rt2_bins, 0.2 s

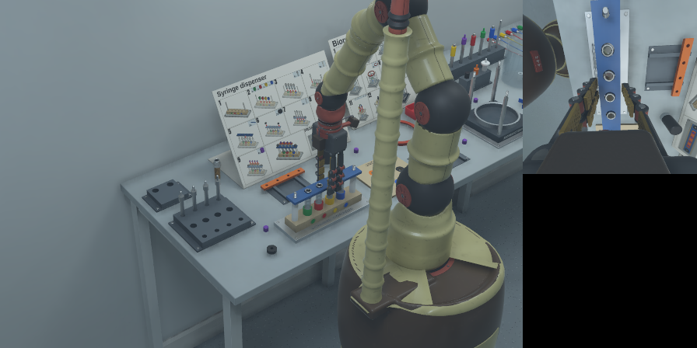R 419 -34 116, -1 0 -100, 100 4 -1, 45. Base. Camera -969 1108 1460, 67 -45 -59, -56 -83 -1

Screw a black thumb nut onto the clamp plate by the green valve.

0 128 128 128 128 128 128 160 128 128 128
